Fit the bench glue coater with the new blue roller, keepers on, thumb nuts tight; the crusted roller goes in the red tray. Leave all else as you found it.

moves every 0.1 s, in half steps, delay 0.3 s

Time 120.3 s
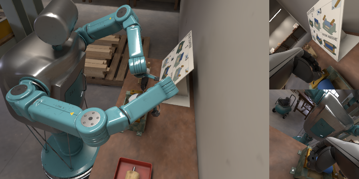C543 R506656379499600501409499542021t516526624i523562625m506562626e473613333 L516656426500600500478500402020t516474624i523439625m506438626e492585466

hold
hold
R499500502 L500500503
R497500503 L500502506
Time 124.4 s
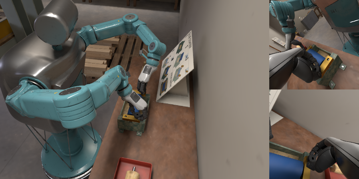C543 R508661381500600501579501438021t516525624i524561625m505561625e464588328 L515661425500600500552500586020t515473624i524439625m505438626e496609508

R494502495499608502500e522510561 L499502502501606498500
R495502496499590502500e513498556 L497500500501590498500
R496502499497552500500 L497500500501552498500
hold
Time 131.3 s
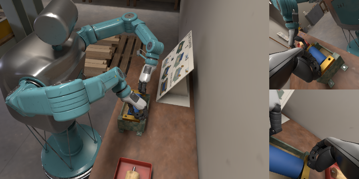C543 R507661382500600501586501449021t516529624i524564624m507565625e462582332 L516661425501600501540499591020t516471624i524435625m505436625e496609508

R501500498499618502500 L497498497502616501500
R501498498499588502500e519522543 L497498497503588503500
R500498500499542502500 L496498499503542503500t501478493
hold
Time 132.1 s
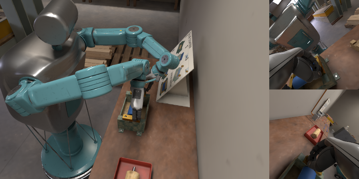C543 R507661381501600500482500402021t514529624i524563624m507565625e472588353 L516661425501600500600499493020t517471624i524435625m505437625e502613477

R500500497502492501500t500499500i500501500 L498498499502490501500i500498500m500498500
R498500499502452501500t500499500i500502500m500502500 L498498499500452500500t500501499i500498499e502494538
R500500500500412500500t500499500i500503500m500503500 L500500500500412500500t500501500i500497500m500497500
R499500502499390502500t500497500i500504500m500504500 L497498503499390502500t500504500i500495500m500495500
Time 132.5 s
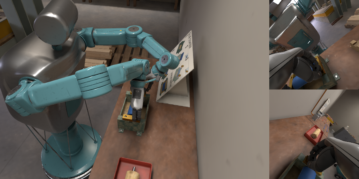C543 R507661381501600500482500402023t514527624i524564625m506566625e472588353 L516661425501600500600499494023t517473624i524434626m505436625e502613477

R496500502499384502500t499497499i500502500e468478433 L497498500500384503500t499504500i500497500m500495500e483492609
R497500500500384500500 L498498499500382503500t499502500i500498500m501497500
R497500500502386501500t500499500i500501500m500501500e458494411 L500498500499384502500m501498500e465472599
R499500502502388501500i500502501 L500500500499386502500t499500500
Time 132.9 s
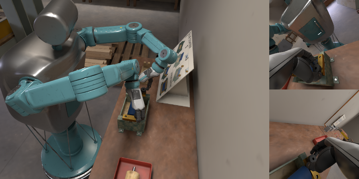C543 R508661381501600500533500406030t515524624i524567625m506569625e469584346 L516661425501600500590499544029t517476624i524431625m505432625e501613491

R499498502500390500500e450516405 L500500500499390502500e461442561
R498500499500404500500i500502500 L498500499499404502500
R500500497500420500500 L500498500498418499500e471426509
R501500498502430501500 L500500500500428500500
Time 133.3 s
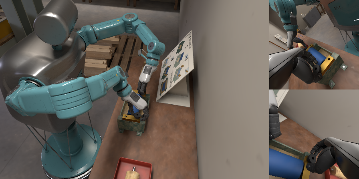C543 R507661382500600500592500461033t515522624i524569625m506571625e461583328 L516661425500600501528499596034t516478624i524429625m506429625e495607510

R498502499502432501500e471504467 L497500500500430500500e484446489
R498502499502430501500 L498500499500428500500e495470485
R500500500500428500500 L500500500500428500500
R503500500500428500500e495544469 L503500500500426500500
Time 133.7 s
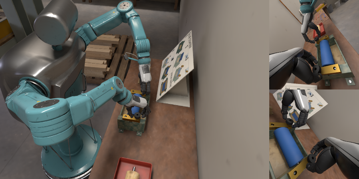C543 R507661382500600499597500522034t515522624i524571625m506571625e452587314 L515661425500600501466499594034t515478624i524429625m506429625e489592513

R503500497500428500500 L504498498498426499500
R500500497500426500500 L501498498498426499500
R500500500500420500500 L498500499500422500500e512480434
R500500500500412500500 L500500500500412500500
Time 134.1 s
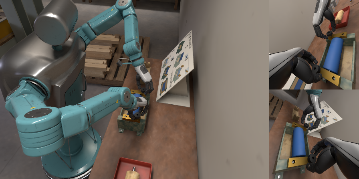C543 R507661382499600499574501567034t515522624i524571625m506571625e449591309 L515661425499600501424499565034t515478624i524429625m506429625e489587509

R500500500502402501500 L501500498500402500500e510482403
R500500500502392501500 L500502500502394501500
R499500502501386498500e563530567 L500502500502388501500e503498398
R500502500501384498500 L498502499502386501500
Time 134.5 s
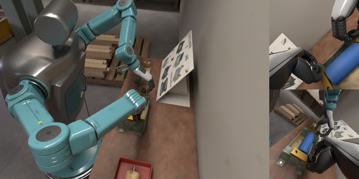C543 R507661381499600499526501597034t515522624i524571625m506571625e454604308 L515661424500600500401500514034t515478624i524429625m506429625e491584496

R502500501498384499500e561506595 L498500499502384501500
R502502501497384500500 L498500499502384501500
R500500500496392499500 L500502500500394500500
R500500500497432500500 L500502500500432500500
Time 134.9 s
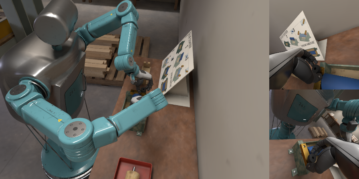C543 R507661381500600501449499586034t515522624i524571625m506571625e466612320 L516661424500600500421500439034t515478624i524429625m506428625e493583475

R500500500496474499500 L500500500
hold
hold
hold
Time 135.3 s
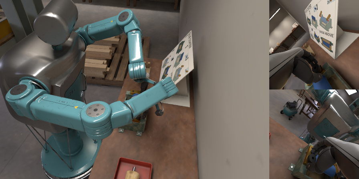C543 R507661381499600501406499533034t515522624i524571625m506571625e475613337 L516661425500600499480499402034t515478624i524429625m506428625e494589465

Rt500505500i500496500m500494500 Lt500495500i500506500m500505500
Rt500511500i500490500m500490500 Lt500489500i500510500m500511500
Rt501503499i499499500m500499499 Lt500495499i499503499m500502499
R503500500501508498500t501509498i499498499m500497498e498492493 L500500500500510500500t501490497i499504498m500503498e498492499
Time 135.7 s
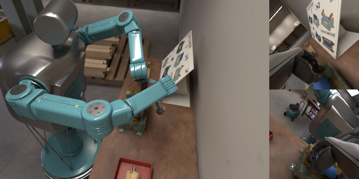C543 R507661381500600499405500531034t515522624i524571625m506571625e475613338 L516661424500600500481500402034t515478624i524429625m506428625e494589464

R501500498501548498500t502517495i499495498m499493496e486494461 L500502497500548500500t502483494i498508497m499506496e493480515
R498500499500590500500t501514496 L500500497500588500500t501482494i499510497m499508497
R498498499500610500500e453498407 L501498498498610499500t501482494i499512497m500510497
R500500500502616501500t502514495i499493498m500493497e442488405 L500498500498614499500
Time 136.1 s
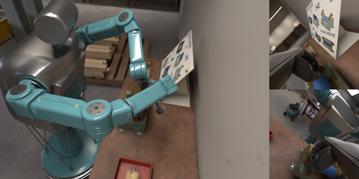C543 R507661381500600500406500533025t515527624i524567625m507567625e475612337 L516661425500600500478500402024t516471624i524433625m506433625e493589465

R500498500502616501500t502517495i498492498m500492497 L500498500498614499500t502482494
R500498500503616500500t502518494i498491497m500491497 L501498498500614500500e495492595
R500498500501614498500t502519494i498490497m500490497 L501498498499612502500
R502498501501610498500i499489497e442438461 L501498498497608500500e490516604
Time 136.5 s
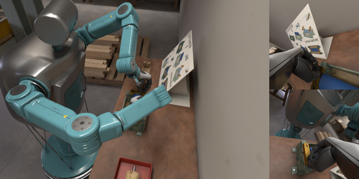C543 R507661381500600499450501587022t515529623i524566625m506566624e466611321 L515661425500600500420500441020t515470623i525435625m506434624e493584476

R502498501501596498500 L501498498498596499500
R502498501503580500500e471420507 L503498497498580499500
R502498501503572500500 L503498497499572502500
R500500500502570501500e492444522 L500498497499568502500e486510544
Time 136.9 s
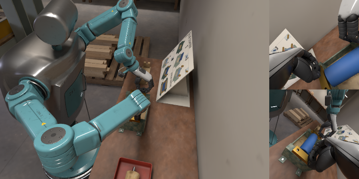C543 R507661381500600498530502596021t515529623i524566624m506565624e453603308 L515661425499600500402499517020t514470623i525435625m506434624e491584497

R500500500500568500500e502486510 L500498497499568502500t504480494i498508498e487498528
R500500500500568500500e513510506 L500498497499568502500
R503498500501570498500 L501498496499568502500e503530524
R503498500501572498500 L501498496499568502500
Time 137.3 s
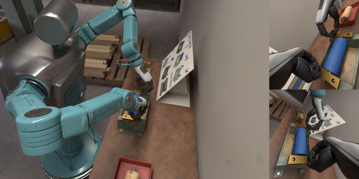C543 R507661381499600499575501566021t514529623i524565624m506565624e449588310 L515661425500600501425500567020t514471623i525436625m506435624e489588509

R503498500501572498500 L500498497499570502500
R503498500500574500500e535480554 L498498496499574502500
R503500500500584500500t504521493 L498498496499584502500
R503500500500594500500e545478583 L498498496499594502500t501479493m500507497
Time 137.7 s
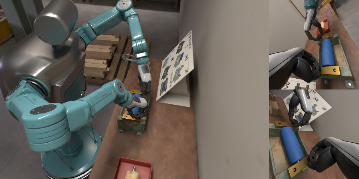C543 R507661381499600500597501523021t514529623i524565624m506565624e452588314 L515662425500600501466499594021t516471624i524436625m506435624e489593514

R504498498500604500500 L498498496499604502500
R504498498500612500500 L497498497499612502500e536536418
R504500498499616502500e542508589 L497498497500616503500
R503500497499616502500 L497498497500616503500
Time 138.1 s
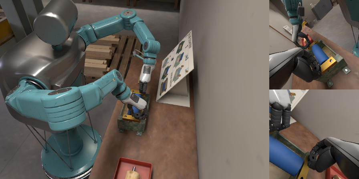C543 R507662382500600501593501464021t514529624i524565624m506565624e460584326 L516662425501600501524499597021t517471624i524435625m506435624e494606511

R501498498499616502500e530518573 L497498497500616503500
R501500498500616500500 L497498497502614501500t499480493i498510497
R501500498498584499500 L495498496502584501500
R501498498499540502500 L497498497503538503500
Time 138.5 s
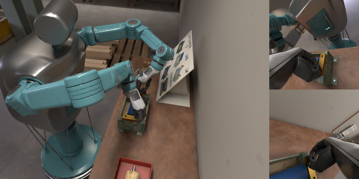C543 R507662381500600501539501408021t514528624i524564624m506564624e469586344 L516662425502600500587499549020t517470624i524434625m506435624e501612493

hold
L496498499502502501500
hold
hold
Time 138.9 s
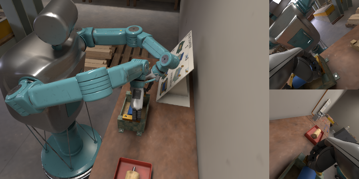C543 R507662381501600500482500402021t513529624i524564624m506565624e473589352 L516662425501600499600499494020t516470624i524434625m506435625e502613477

Rt504514496i499495498m500495498 Lt499487496i499507498m500505498
R501498498500498500500t501503500i500499500m500499500 L497498497502498501500t500497500i500502500m500501500
Rt500499500i500501500m500501500 Lt500501500i500499500m500499500e500492497
R501500498502492501500t500499500i500501500m500501500 L497498497502492501500t500501500i500498500m500498500
R501500498502454501500t500499500i500502500m500502500 L498498499500454500500t500501500i500498500m500498500
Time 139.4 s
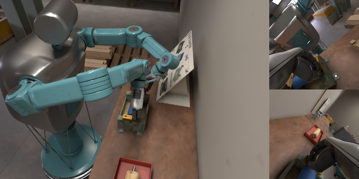C543 R507662381500600500481500402021t513528624i524564624m506565625e473590352 L516662425501600500600499493021t516470624i524434625m506435625e502613477

R500500500502412501500t500498500i500503500m500502500 L497498500500412500500t499501500i500497500m500497500e499498581
R499500502500390500500t501498500m500503500e472468447 L499498502502388501500t499502499i500497500
R499500502500384500500t500498499 L499498502500384503500t500502499
R497500500502384501500 L499500502499384502500t501501499e473486611
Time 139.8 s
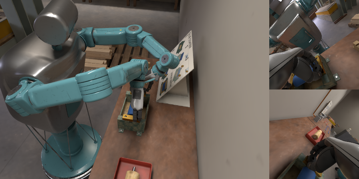C543 R508661381501600500495500400026t513525624i524566625m506567625e472589351 L516661424501600500600499507026t517474624i525432625m506433625e502612480

R497500500502386501500 L500500500499384502500
R497500500500390500500t501499500i500501500m500501500e455506408 L500500500500388500500t500501500m500499500e464462579
R497500500500394500500t501500501i500502501 L498500499500392500500e463440555
R498500499500406500500m500501500 L498498499497406500500t500500501e466426534
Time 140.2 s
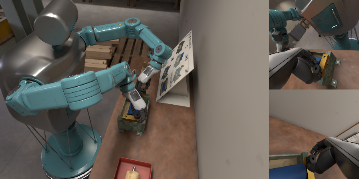C543 R508661381500600500569500428031t513523623i524568625m506570625e466584337 L516662425501600501564499577031t515476623i525430626m506430625e499610502

R500500497502420501500 L500498500497420500500t500500501i499499500
R501502498502430501500t501500500i499501500m500501500 L502500501500428500500
R501500498502432501500e472514462 L500500500500430500500e483442483
R498500499502432501500 L497500500500432500500e496478486
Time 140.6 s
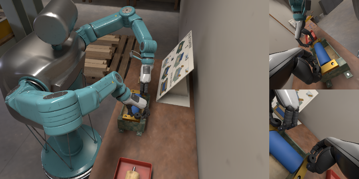C543 R507661382500600499600500495033t514522624i525570625m506570625e456586319 L515661424500600501493499600032t515477624i525429626m506430625e491599514

R500500500500432500500 L500500500499432502500m500499500e509512492
R503502500500432500500 L503502500499430502500t500501500e519528487
R503500500500430500500e503546479 L503500500500428500500e521520476
R501500498500428500500 L498498499501426498500
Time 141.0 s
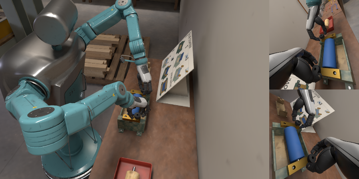C543 R507661381499600500589501545034t515522624i524571625m506571625e450589311 L515661425500600501446499584033t515477624i524429626m506430625e488588512

R500502497500424500500 L500500497500424500500
R498500499501416498500 L501500498500418500500
R497500500501408498500 L502500501500410500500e513482411
R500500500500400500500e553538543 L500500500500400500500
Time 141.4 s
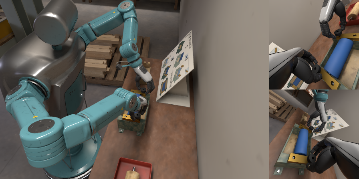C543 R507661381499600499557501582034t515522624i524571625m506571625e450598307 L515661425499600500411499546034t515478624i524429626m506429625e492592506

R502500501500390500500 L500500500503392500500
R502500501500386500500e566520580 L498500499502386501500e502500399
R500502500500384500500 L498502499502384501500e498502407
R500500500498384499500 L500502500502384501500
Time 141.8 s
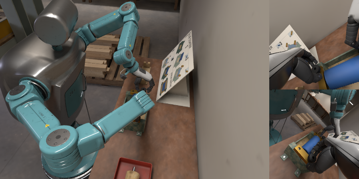C543 R507661381500600500496500600034t515522624i524571625m506571625e458609311 L516661424500600499401500484034t515478624i524429626m506429625e495589490

R500502500496384499500 L499502502502386501500e496514431
R502500501496414499500 L498500499502416501500e490500450
R502498501497458500500 L500498497501460498500
hold
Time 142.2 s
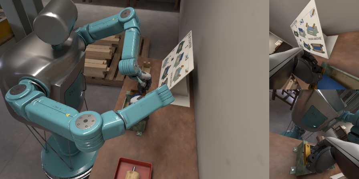C543 R507661381500600501424499565034t515522624i524571625m506571625e471613328 L516661424500600499445500416034t515478624i524429626m506429625e495590471

L500502500500500500500
R501502498
R501500498498500499500
Lt500499500i500501500
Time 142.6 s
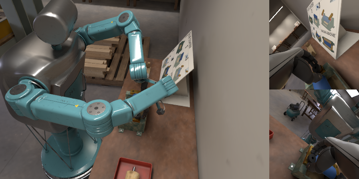C543 R507661381499600501405499530034t515522624i524571625m506571625e475613338 L515661424500600500481500402034t515478624i524429626m506429625e494590464

R500500500t500505500i500494500m500494500 Lt500494500i500507500m500505500
Rt500510500i500489500m500489500 Lt500489500i500511500m500511500
R500500500500502500500t500506499i500497499m500498499 Lt500496499i500502499m500501500
Rt500499500i500499500m500499500 L498500499500502500500t501492497i499503498m500502498
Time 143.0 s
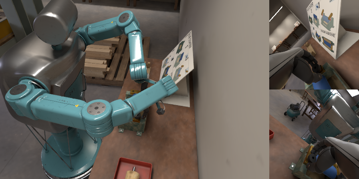C543 R507661381500600500405500530034t515522624i524571625m506571625e475612338 L516661424500600500481500402034t515478624i524429626m506429625e494590464

R500500500500530500500t501509498i499495499m500496498 L498500499500532500500t501484494i499507497m500506496
R498500499498574499500t502517495i499490497m500490497e474494438 L500498500500574500500t502481494i499510497m500509496
R498500499500604500500t502523493i498488496m500488496 L500498500498604499500t501482494i499511497m500510497
R500500500500614500500t502519494i499490497m499490496e446492403 L500498500498614499500e495472570
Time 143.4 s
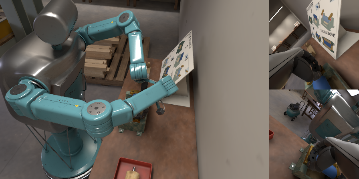C543 R507661381500600500405500531025t515526624i524566625m506567625e475613338 L516661425500600500481500402024t516471624i524433625m506432625e494590464

R500500500501616498500t503521493i498490497m499489496 L501498498498614499500t501482494i498511497
R500500500501618498500e431478415 L501498498500614500500t501481494m500510497e494488593
R502500501503616500500 L501498498499612502500
R503500500503612500500e439450451 L501498498499610502500e491512608
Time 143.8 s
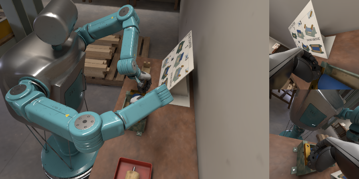C543 R507662381500600498443501582021t514528624i524564625m507565625e468612323 L515662425500600500424500434020t516470623i524435625m506433624e494586474

R503500500501602498500e451432474 L501498498498602499500
R503500500501588498500 L501498498498588499500
R503500500501576498500e478428513 L501498498499576502500e487518565
R501500498502572501500 L503498497499572502500e484504547
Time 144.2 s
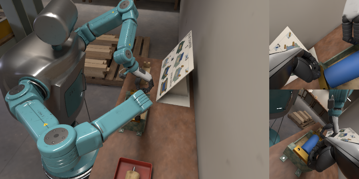C543 R507662381499600499522501598021t515528624i523564625m506565625e454605308 L515662425499600500400499510020t515470624i523435625m506434625e493586495

R501500498500570500500e498464517 L500498497499570502500
R501500498500570500500 L500498497500570500500t503479493i499508498
R503500500500572500500 L500498497500570500500
R503498500500572500500 L500498497497570500500e509546521
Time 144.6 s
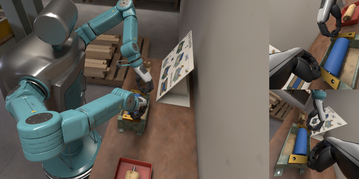C543 R507662382499600500572501569021t515528624i523564625m506564625e449590310 L515662425500600501423499564020t515471624i523436625m506434624e490589509

R504498498501572498500 L501498496499570502500
R503500497501574498500e531480550 L500498497499572502500
R503500497500582500500 L498496496499582502500
R503500497499592502500 L498496496499594502500
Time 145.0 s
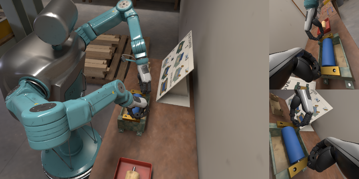C543 R507662382499600500597501525021t515528624i523564625m506565625e452587314 L515662425501600501463499593020t516471624i524436625m506435624e489594514

R503500497499602502500e547486593 L498498496499604502500
R503500497498610499500 L498496496499610502500t499479493m500508497
R503500497498616499500 L495496496500614503500e533522400
R501500496500616500500 L495498496500616503500
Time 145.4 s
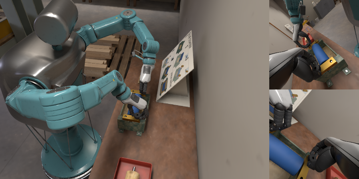C543 R507662382499600501595501468021t515528624i523563625m506564625e460584326 L516662425501600501521499598020t517471624i524435625m506435625e494607512

R500500497499616502500e529520570 L495498496502618501500e518504384
R500500497499616502500 L495498496502618501500
R500500497500592500500 L495496496502592501500
R498500499500548500500 L495496496502548501500
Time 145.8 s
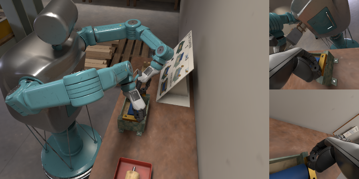C543 R508662382501600501542501409021t514527624i523563625m506564625e468584344 L516662425501600500585499553020t517470624i524435625m507435625e501613494

hold
hold
R498498499502500501500t503516496i500495499m500494498
hold
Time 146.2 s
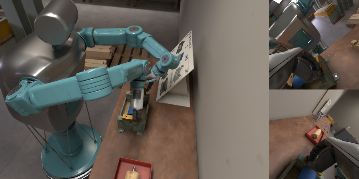C543 R508662381501600500482500402021t514528624i523563625m506564625e473589352 L516662425500600499600499494020t517470624i524435625m507434625e502613477

Rt501508498i500497499m500497499 Lt499489497i499505499m500504498
Rt499500500i499500500m500499500 Lt501500500i500501500m500501500
Rt500499500i499501500m500501500 L497498497502498501500t500501500i500499500m500499500
R500500500500498500500t500499500i499501500 Lt500501500i500498500m500498500
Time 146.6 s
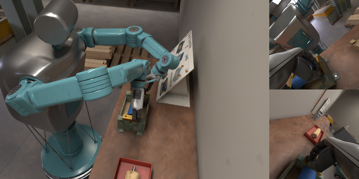C543 R507662381501600500481500402022t514527624i524563625m506565625e473589352 L516662425501600499600499493021t517471624i524435625m507434625e502613477

R500500500500474500500t500499499i500502499m500502499 L496498499502474501500t499501500i500498500m500498500e502494520
R500500500500430500500t500498500i500503500m500503500e484476476 L496498499502432501500t499502500i500497500m500497500
R500500500500398500500t501497500i500505500m500505500 L499498502502398501500t499503500i500497500m500497500
R499500502500386500500t501497500i500505500 L499498502500386500500t500503499e486496612
R499500502500386500500t501499500 L499500502499384502500
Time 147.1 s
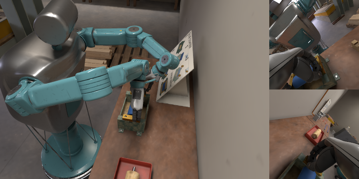C543 R508662381501600500488500401026t514524624i523565625m506566625e472588352 L516662425500600500600500500026t518474624i524432626m507432625e502613478

R499500502500386500500i501502500e461488416 L500500500499384502500e470478603
R499500502500390500500 L500500500500388503500
R498498499500396500500e455508411 L498498499499396502500t499500501i500499500e466456568
R498500499502406501500 L498500499500404500500e467440545
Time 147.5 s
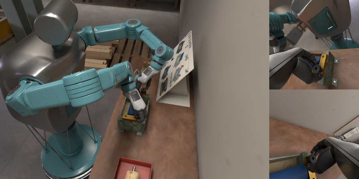C543 R508662381500600500561500421034t515521624i523570625m506571625e467583340 L515662425501600501571499570032t517477624i524430626m507429625e499612499

R498500499502416501500 L499500502500414500500
R501500498502426501500 L499500502500424500500t499500500e474430506
R501500498500430500500e468516454 L500500500499430502500
R501500498500432500500e472502471 L498500499499430502500e487454484
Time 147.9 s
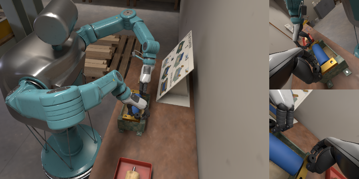C543 R507662382500600500599500485034t515522624i524571625m506571625e458584322 L516662424500600501503499600033t516478624i524429626m507429625e493602513

R498500499502432501500 L497500500500430500500e501490490
R500500500502432501500 L500500500500430500500e513520490
R503500500500430500500e498544472 L504498498498428499500e520532486
R503500497500428500500 L504500498498428499500
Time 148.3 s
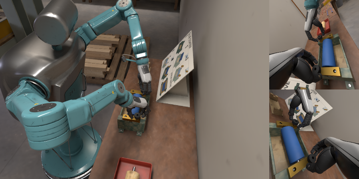C543 R507662381499600499593501537034t515522624i524571625m506571625e451587313 L515662424499600501453499588033t515478624i524429626m507429625e488590512

R500500497500428500500 L501500498500428500500
R498500499501424498500 L498500499502424501500
R500502500501412498500 L500500500502412501500
R500502500500402500500e546552529 L500502500500402500500e515484405
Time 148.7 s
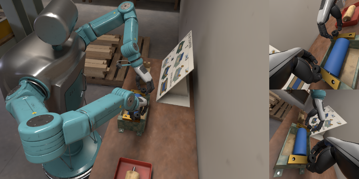C543 R507662381499600499564501577034t515522624i524571625m506571625e450595308 L515661424500600500416500554033t515478624i524429626m507429625e492594509

R500500500500394500500 L500502500501394498500e510484396
R500500500500388500500 L500500500503390500500e502482393
R500502500500384500500 L500500500502386501500
R502502501498384499500e564510594 L500500500502384501500
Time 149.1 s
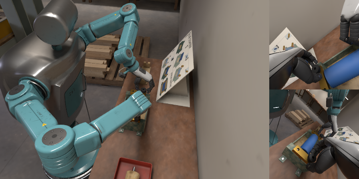C543 R507662381500600499508501600034t515522624i524571625m506571625e456607309 L515662424499600499400499495033t515478624i524429626m507429625e495591493

R502500501498384499500 L498500499502384501500e497510424
R500500500497392500500 L498500499502394501500e488496431
R500500500497430500500 L498498499501432498500
R500500500496472499500 L500500500
